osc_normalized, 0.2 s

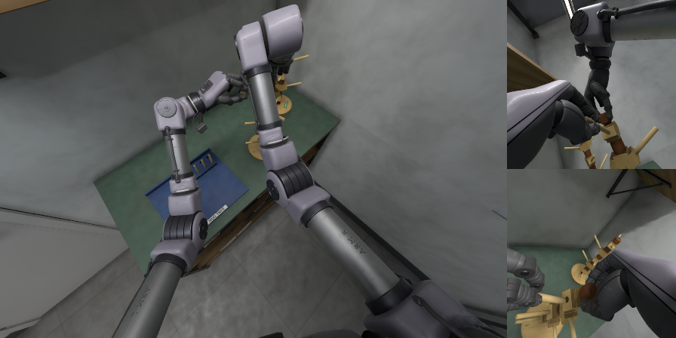R 699 -172 377, 1 0 -100, 95 -32 1, 24, tips 15 26 124, 22 65 125, 5 65 125, -12 43 56, -28 41 50. L 671 -81 378, 20 -84 -50, -29 43 -85, 0, tips 15 -37 123, 21 -53 125, 5 -53 125, -12 -43 55, -28 -40 51. Base. Camera 222 -13 753, 43 -9 -90, -21 -98 0

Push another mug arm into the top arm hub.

[0.000, 0.000, 0.000, 0.000, 0.000, 0.000, 0.80, 0.000, 0.000, 0.000, 0.000, 0.000, 0.000, 0.000, 0.000, 0.000, 0.000, 0.000, 0.000, 0.000, 0.000, 0.000, 0.010, -0.016, -0.007, 0.000, 0.000, 0.000, 1.00, 0.000, 0.000, 0.000, 0.000, 0.000, 0.000, 0.000, 0.000, 0.000, 0.000, 0.000, 0.000, 0.000, 0.000, 0.000, 0.000, 0.000, 0.000]
